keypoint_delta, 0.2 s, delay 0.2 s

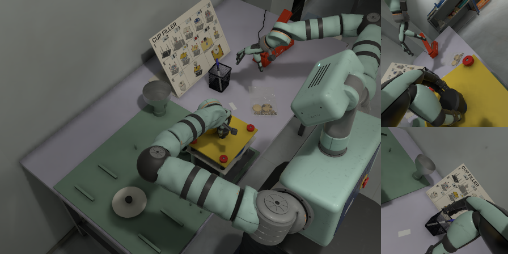R 222 992 1114, 1 100 -1, -88 1 47, 81, tips 13 -10 103, 18 89 104, 3 90 105. L 104 1027 826, -1 100 0, -40 0 -92, 38, tips 13 -13 105, 20 -64 105, 5 -64 105. Base. Camera 1993, -1 78 63, 100 1 0

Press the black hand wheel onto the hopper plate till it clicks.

R500500500t500500500i500500500 L499503499505501515494500489t503468490i498517496m500516495 B500500500
